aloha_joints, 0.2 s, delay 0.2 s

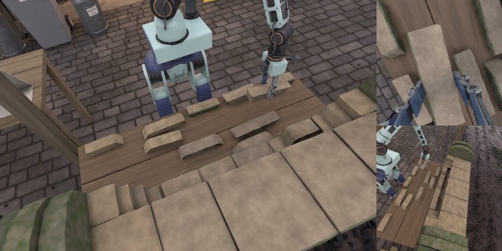R joints -56 45 -12 111 21 25 125, 343 328 148, 0 1 -100, 99 -11 0, 59. Torso joints 425. Base. Camera 918 -203 919, -57 13 -81, 36 93 -10
[-0.979, 0.787, -0.210, 1.944, 0.365, 0.440, 2.182, 0.43, 0.425, 0.000, 0.000, 0.000]

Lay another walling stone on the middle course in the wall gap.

[-0.769, 0.677, -0.214, 2.034, 0.324, 0.455, 1.972, 0.32, 0.425, 0.000, 0.000, 0.000]
